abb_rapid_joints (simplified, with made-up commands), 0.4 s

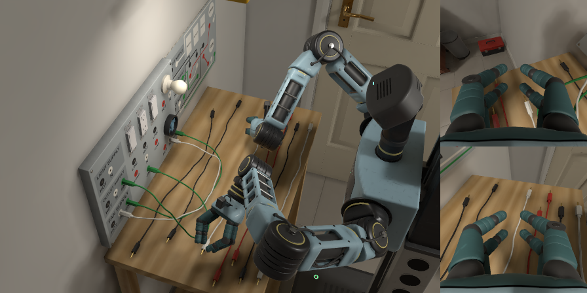R joints 132 10 -127 112 -83 104 66, 435 -189 78, 28 -78 -56, -95 -30 -6, 20, tips 19 -18 131, 19 18 131, -19 18 131, -19 -18 131. L joints 134 45 -126 128 -104 111 48, 433 317 110, 32 75 -59, 93 -36 4, 20, tips 19 18 131, 19 -18 131, -19 -18 131, -19 18 131. Torso joints 566. Base. Camera 174 963 1169, 23 -66 -71, -94 -33 0
T_ROB_R: MoveAbsJ [131.8,10.1,-127.3,111.8,-82.8,103.9,66.4], v10, fine, tool0;
T_ROB_R: g_MoveTo 20.2;
T_ROB_R: Set_thumb [18.6,-18.4,131.0];
T_ROB_R: Set_index [18.6,18.0,131.1];
T_ROB_R: Set_middle [-18.6,18.3,131.1];
T_ROB_R: Set_ring [-18.6,-18.4,131.1];
T_ROB_L: MoveAbsJ [134.0,45.2,-126.3,128.0,-104.3,111.4,48.0], v10, fine, tool0;
T_ROB_L: g_MoveTo 19.6;
T_ROB_L: Set_thumb [18.6,18.1,131.1];
T_ROB_L: Set_index [18.6,-17.7,131.3];
T_ROB_L: Set_middle [-18.6,-18.3,130.9];
T_ROB_L: Set_ring [-18.6,18.2,131.0];
Set_torso [566.1];
Set_base [0.0,0.0,0.0];

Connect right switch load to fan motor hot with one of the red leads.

T_ROB_R: MoveAbsJ [131.1,17.0,-133.7,114.9,-75.6,105.7,74.2], v200, fine, tool0;
T_ROB_R: Set_middle [-18.6,18.4,131.0];
T_ROB_L: MoveAbsJ [128.8,37.3,-132.7,124.4,-94.6,112.5,66.1], v150, fine, tool0;
T_ROB_L: g_MoveTo 19.9;
T_ROB_L: Set_index [18.6,-18.5,131.3];
T_ROB_L: Set_middle [-18.6,-18.4,130.8];
T_ROB_L: Set_ring [-18.6,18.3,130.9];
